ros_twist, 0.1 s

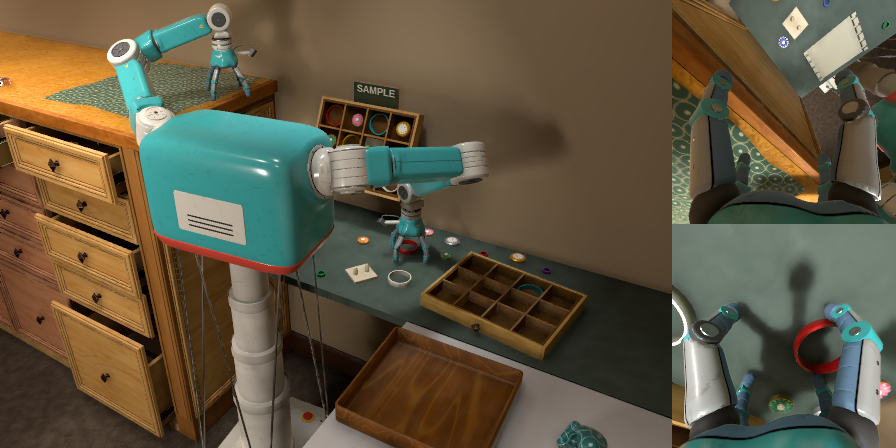R 410 -305 17, -1 0 -100, 94 -33 -1, 110, tips 0 -61 123, 61 0 124, 0 62 123, -62 0 123. L 386 289 461, 0 0 -100, 0 -100 0, 126, tips 0 73 123, 73 0 123, 0 -73 123, -73 0 123. Base. Camera -1083 -797 1021, 78 38 -50, 43 -90 -2

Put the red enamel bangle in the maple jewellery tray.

right_twist: {linear: {x: 0.000, y: 0.000, z: 0.000}, angular: {x: 0.00, y: 0.00, z: 0.00}}
right_gripper: {position: 0.100}
right_thumb: {thumb_x: 0.000, thumb_y: 0.000, thumb_z: 0.000}
right_index: {index_x: 0.000, index_y: 0.000, index_z: 0.000}
right_middle: {middle_x: 0.000, middle_y: 0.000, middle_z: 0.000}
right_ring: {ring_x: 0.000, ring_y: 0.000, ring_z: 0.000}
left_twist: {linear: {x: 0.000, y: 0.000, z: 0.000}, angular: {x: 0.00, y: 0.00, z: 0.00}}
left_gripper: {position: 0.126}
left_thumb: {thumb_x: 0.000, thumb_y: 0.000, thumb_z: 0.000}
left_index: {index_x: 0.000, index_y: 0.000, index_z: 0.000}
left_middle: {middle_x: 0.000, middle_y: 0.000, middle_z: 0.000}
left_ring: {ring_x: 0.000, ring_y: 0.000, ring_z: 0.000}
cmd_vel: {linear: {x: 0.000, y: 0.000}, angular: {z: 0.00}}
